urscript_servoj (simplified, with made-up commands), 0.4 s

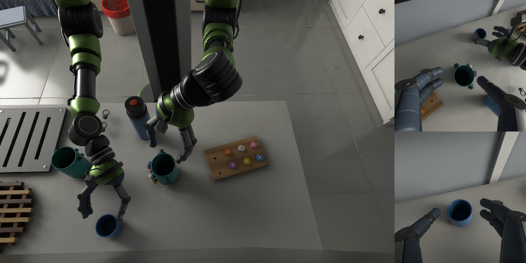R joints -8 8 75 55 -32 50, 707 -124 843, 84 -13 -52, -16 -99 0, 73, tips 0 -46 146, 12 44 146, -12 44 147. L joints -6 10 108 49 -101 76, 570 60 971, 45 -23 -87, -45 -89 0, 63, tips 0 40 145, 12 -39 147, -12 -40 147. Torso joints 658. Base. Camera 789 123 1501, -45 2 -89, 2 100 2
right: servoj([-0.1324, 0.1475, 1.3152, 0.9543, -0.5561, 0.8645])
right: rq_move(108)
right: set_thumb([0.000, -0.046, 0.146])
right: set_index([0.012, 0.044, 0.146])
right: set_middle([-0.012, 0.044, 0.147])
left: servoj([-0.1123, 0.1743, 1.8880, 0.8508, -1.7632, 1.3242])
left: rq_move(128)
left: set_thumb([0.000, 0.040, 0.145])
left: set_index([0.012, -0.039, 0.147])
left: set_middle([-0.012, -0.040, 0.147])
set_torso([0.658])
set_base([0.000, 0.000, 0.0000])

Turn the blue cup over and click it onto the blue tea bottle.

right: servoj([-0.1468, 0.1739, 1.2664, 0.9401, -0.5127, 0.8870])
right: rq_move(107)
right: set_thumb([0.000, -0.046, 0.145])
right: set_index([0.012, 0.045, 0.146])
right: set_middle([-0.012, 0.045, 0.147])
left: servoj([-0.1108, 0.1745, 1.8877, 0.8520, -1.7642, 1.3233])
left: set_index([0.012, -0.040, 0.147])
set_base([0.000, 0.000, 0.0001])
